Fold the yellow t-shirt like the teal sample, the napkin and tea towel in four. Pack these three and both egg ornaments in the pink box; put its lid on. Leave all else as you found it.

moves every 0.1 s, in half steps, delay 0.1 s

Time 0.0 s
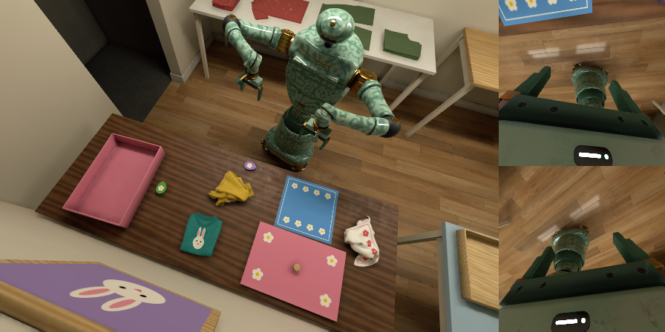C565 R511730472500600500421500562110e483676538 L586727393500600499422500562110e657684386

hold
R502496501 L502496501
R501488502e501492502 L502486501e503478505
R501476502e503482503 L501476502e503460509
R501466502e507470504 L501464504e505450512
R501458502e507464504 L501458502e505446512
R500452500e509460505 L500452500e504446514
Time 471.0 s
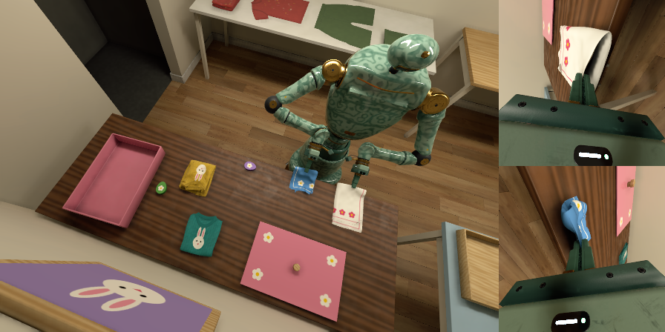C565 R588764367474562426480422441002e540716442 L654771347471548417516588545002e742746382

L497466491507500498500
L495464488509500499500e488492484
L497472489507500498500
L497486495
L500496500
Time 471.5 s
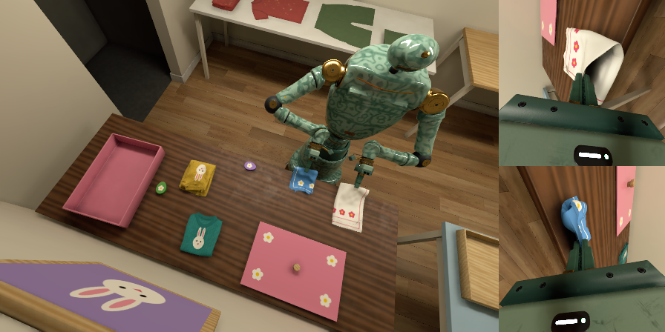C565 R588764367474562426480422441002e540716442 L653763344472554421518584551002e740744379

hold
hold
hold
L503512505498500499500
L503524509496500501500
L505528512495500503500
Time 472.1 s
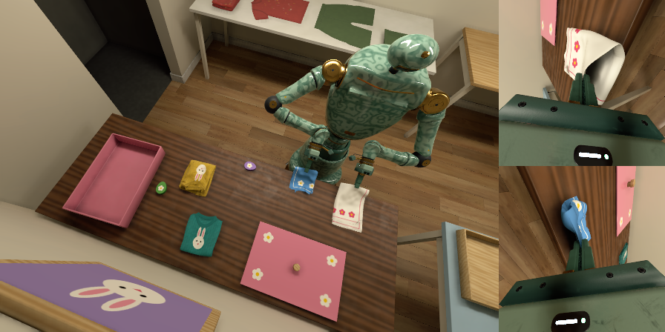C565 R588764367474562426480422441002e540716442 L653763344472554421518584551002e740744380

L505526512495500503500
L503524509496500501500
L503522509496500501500
L501520509495500503500
L502520507495500503500
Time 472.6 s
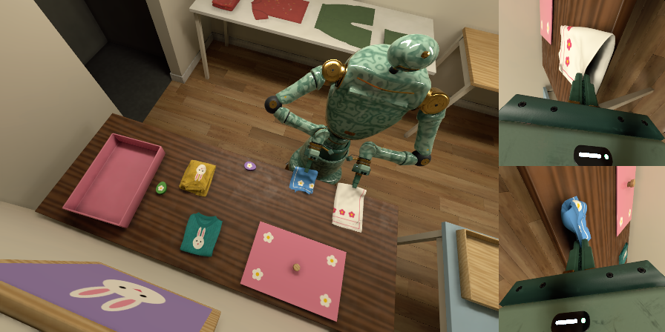C565 R588764367474562426480422441002e540716442 L654771347471549418517587547002e742745382

L503520505495500503500
L501516504496500501500
L501510502
hold
hold
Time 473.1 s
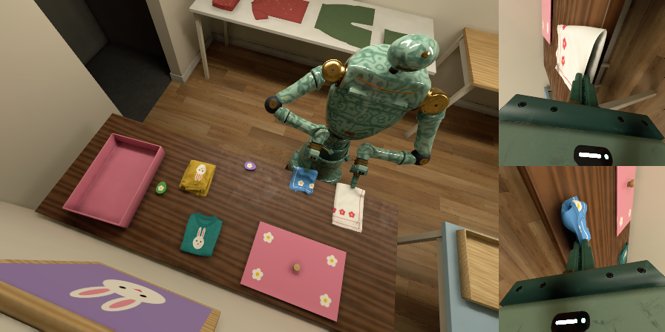C565 R588764367474562426480422441002e540716442 L654775348471546416515589543002e742746384

hold
L500498500500500500510
L499498502499500502506
hold
L502500501500500500500
L502498501500500500508
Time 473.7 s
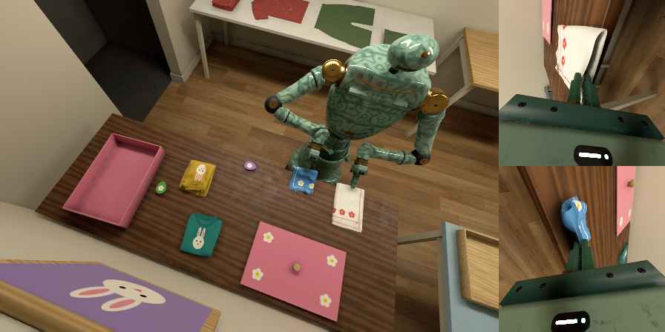C565 R588764367474562426480422441002e540716442 L654775348470545416515589543006e742746384

hold
hold
hold
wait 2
L505498516500500500504
L510498530500500500507e505504510
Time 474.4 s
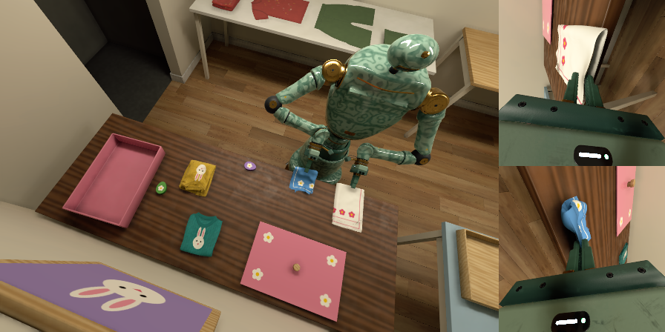C565 R588764367474562426480422441002e540716442 L654775348470545416515589543014e742746384

L510498530
L508498521498500499526
L505502512
L502506507500500500523
L501510504
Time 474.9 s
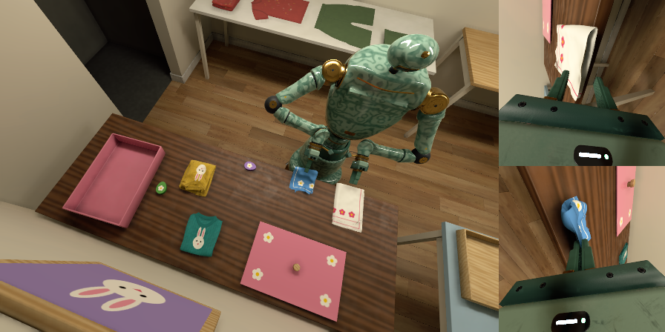C565 R588764367474562426480422441002e540716442 L656775354470545416515589542047e744747387

L500512500
L497512491
L493510481
L493510475
L491510474
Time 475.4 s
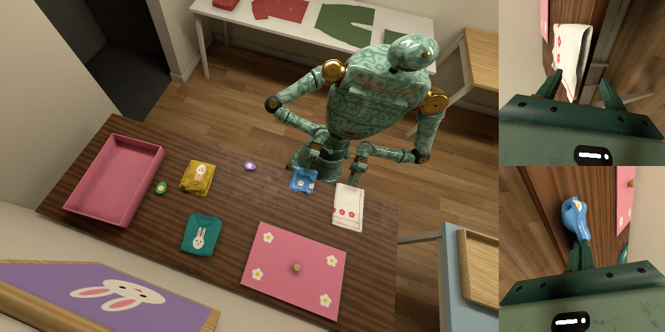C565 R588764367474562426480422441002e540716442 L656778352470545416515589543070e743747386

L491508476
L492506479
L494506479
L495506482
L497502491
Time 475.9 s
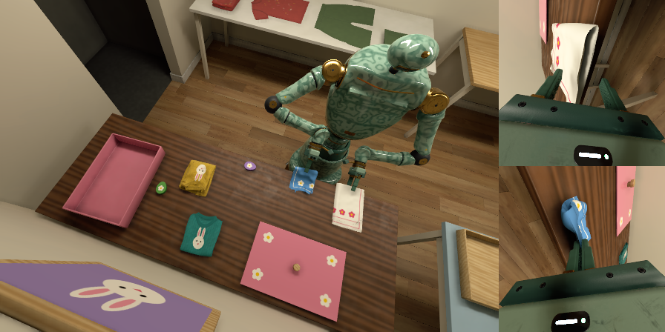C565 R588764367474562426480422441002e540716442 L654780346470545416515589543070e741746383

L499500498
hold
hold
L500508500e497496495
L500514500
L500516500
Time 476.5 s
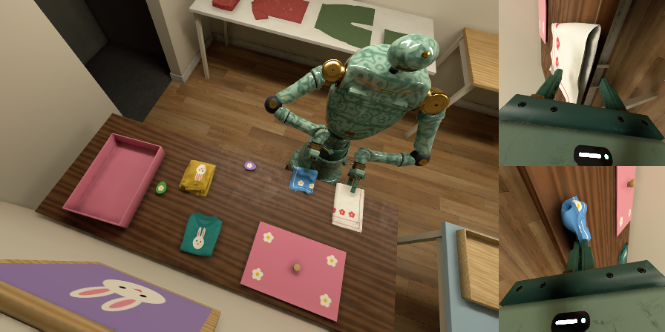C565 R588764367474562426480422441002e540716442 L653781344470545416515589543070e741746382

L502516501
L502514501
L500510500
L500508500
L499506502
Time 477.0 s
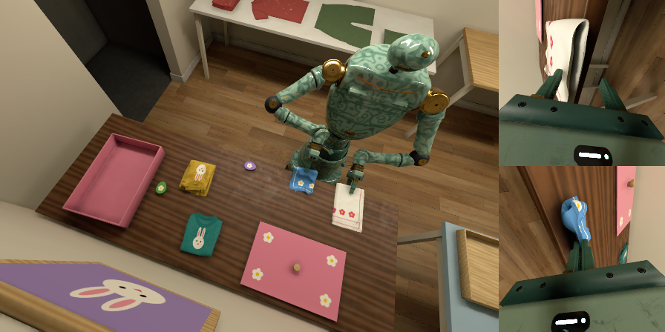C565 R588764367474562426480422441002e540716442 L653785344470545416515589543070e740746383

L502504507
L505502512
L506500514
L504500514
L505502512
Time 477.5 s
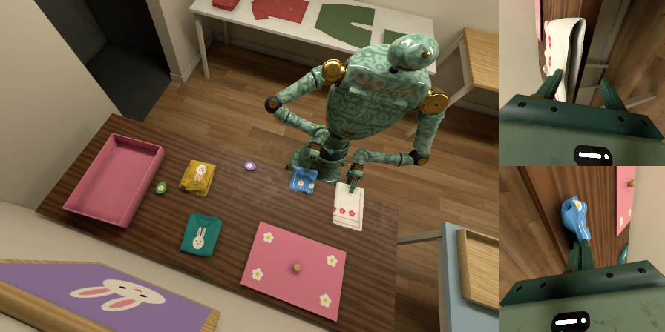C565 R588764367474562426480422441002e540716442 L654786346470545416515589542070e740747384

L505500512501500498497
L504494507
L501488502502500501497
L499484498
L499482498500500500497
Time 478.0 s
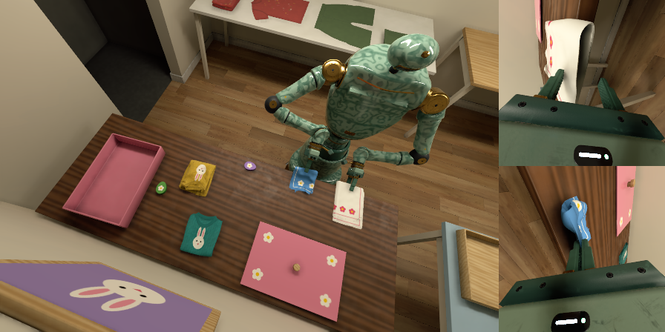C565 R588764367474562426480422441002e540716442 L654785348470545416515589543065e741747385

L499480498
L499482498
hold
L500496500
L500498500
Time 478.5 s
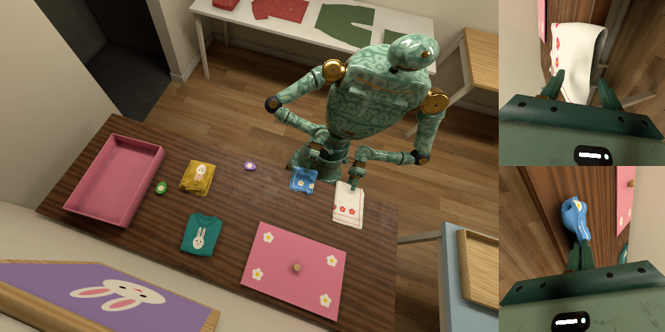C565 R588764367474562426480422441002e540716442 L654781347470546416515589543062e742746384

hold
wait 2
L498500493496500501500e495496490
L496500486493500502495
L495498488493500502500
L498496493496500501487
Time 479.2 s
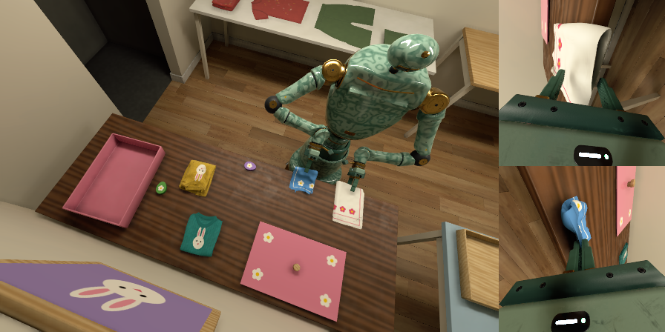C565 R588764367474562426480422441002e540716442 L653781345470542415514591540057e741746383

L500490500498500501500
L503486505499500502488
L504486507
L503488509500500500481
L503492511
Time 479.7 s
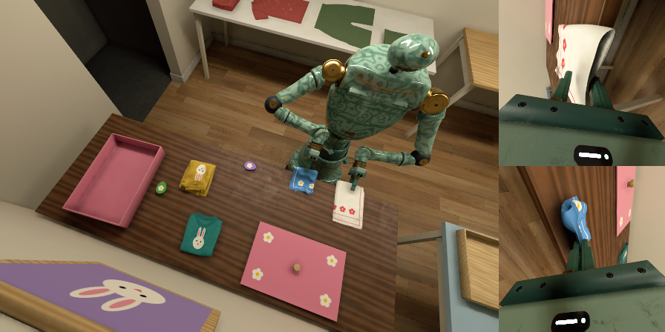C565 R588764367474562426480422441002e540716442 L654778346469541414513591539023e741746383

L503498509
L503500505
hold
hold
hold
L499498502500500500492
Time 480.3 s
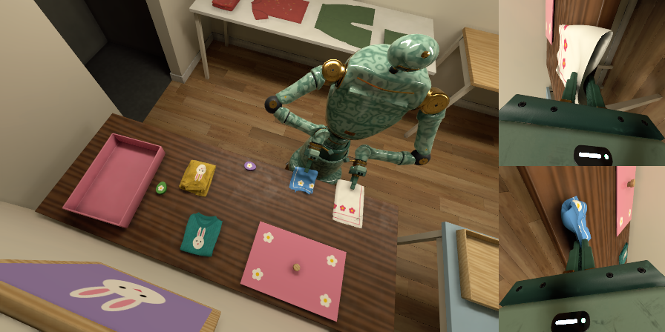C565 R588764367474562426480422441002e540716442 L654778347469541414513591539018e742746384

hold
hold
hold
L500500500500500500493
hold
L500500500500500500494
